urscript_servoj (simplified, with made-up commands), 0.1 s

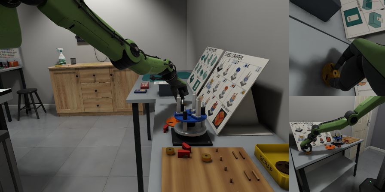R joints 40 27 34 -43 9, 611 -521 21, -12 -23 -97, 89 -45 0, 13, tips 15 27 124, 15 66 126, 6 43 74, -10 40 66. Torso joints 765. Base. Camera -428 -526 352, 94 18 -27, 17 -98 -5
servoj([0.7060, 0.4787, 0.5880, -0.7548, 0.1632])
rq_move(222)
set_thumb([0.015, 0.027, 0.124])
set_index([0.015, 0.066, 0.126])
set_middle([0.006, 0.043, 0.074])
set_ring([-0.010, 0.040, 0.066])
set_torso([0.765])
set_base([0.000, 0.000, 0.0000])

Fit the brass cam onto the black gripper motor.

servoj([0.7060, 0.4778, 0.5886, -0.7551, 0.1633])
rq_move(223)
set_thumb([0.015, 0.029, 0.124])
set_index([0.015, 0.064, 0.126])
set_ring([-0.010, 0.041, 0.066])
